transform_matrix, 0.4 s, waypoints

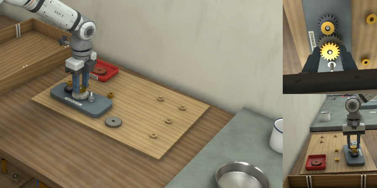R 597 -126 75, 0 1 -100, 100 3 0, 38. Base. Camera -466 -998 948, 72 43 -54, 55 -83 9
matrix: -0.026 1.000 -0.003 0.597 1.000 0.026 0.006 -0.126 0.006 -0.003 -1.000 0.075; gripper: 0.038
base: 0.000 0.000 0.000

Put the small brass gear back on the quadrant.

matrix: -0.020 1.000 -0.001 0.598 1.000 0.020 0.005 -0.126 0.005 -0.001 -1.000 0.065; gripper: 0.028
